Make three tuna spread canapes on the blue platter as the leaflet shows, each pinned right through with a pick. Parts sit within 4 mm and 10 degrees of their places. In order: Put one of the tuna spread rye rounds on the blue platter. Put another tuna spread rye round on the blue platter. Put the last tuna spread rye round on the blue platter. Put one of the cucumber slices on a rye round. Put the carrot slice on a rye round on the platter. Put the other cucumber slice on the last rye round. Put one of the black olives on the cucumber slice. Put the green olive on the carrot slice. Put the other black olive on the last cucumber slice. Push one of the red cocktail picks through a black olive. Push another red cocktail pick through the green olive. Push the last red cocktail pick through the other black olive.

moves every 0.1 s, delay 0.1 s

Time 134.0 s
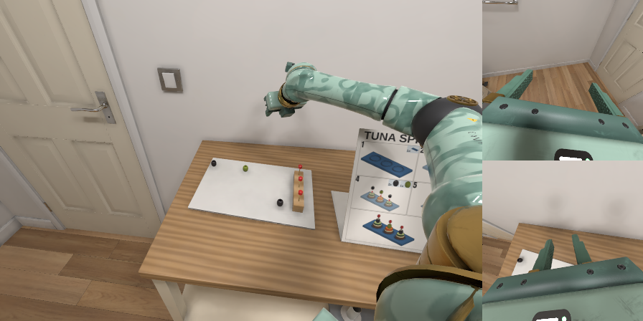C538 R528583424482570569597500525036e588545333 L350554185419543540549513586110e404489220 E462538

hold
hold
R495500499
R489500497500499500500
R480502495
R474504493500498500500
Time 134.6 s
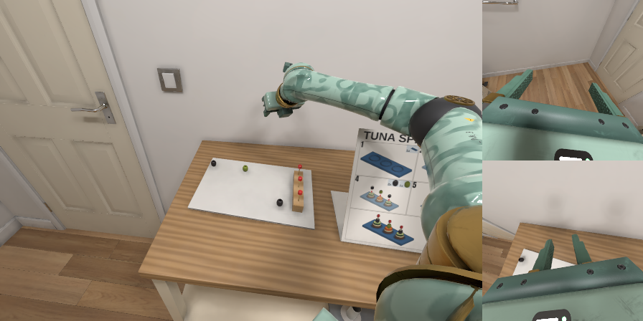C538 R526583423482570569597500526036e586545334 L350554185419542540549513586110e404489221 E462538

R467509492500497500500
R462513491500496500500
R459518490501495500500
R459522490501494500500
R460525490500494501500
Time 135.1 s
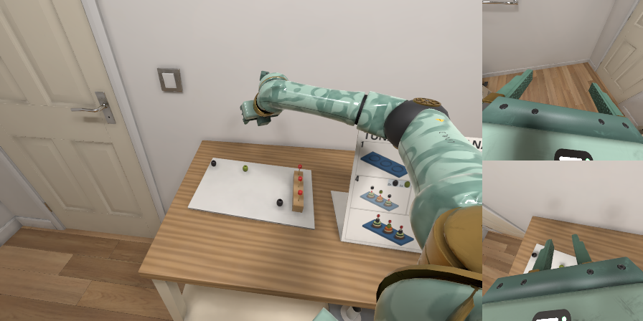C538 R507589419478570568595499532036e577548338 L350554185419542540549513586110e404489221 E462538

R462528490500494501500
R465530491500494500500
R467532491500494500500
R470532492501494500500
R473531493501495500500
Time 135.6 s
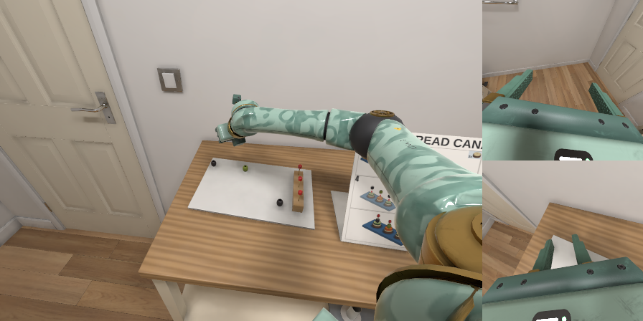C538 R487605414470570565591500542036e564556341 L350554185419543540549513586110e404489221 E462538

R479528494500497500500
R485523495500498500500e485508500
R491516497500498501500
R494510498
R497505499
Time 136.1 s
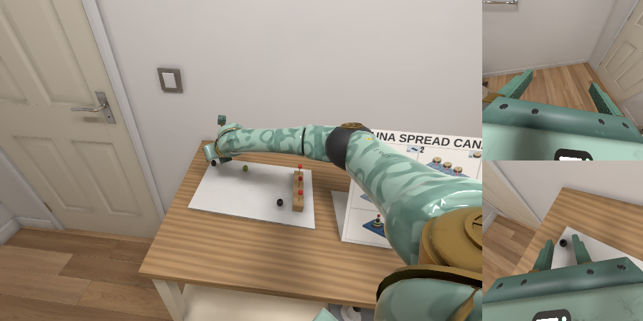C538 R477619411466570563588500547036e555562341 L350554185419543540549513586110e404488221 E462538

hold
hold
hold
R499504504
R497509508
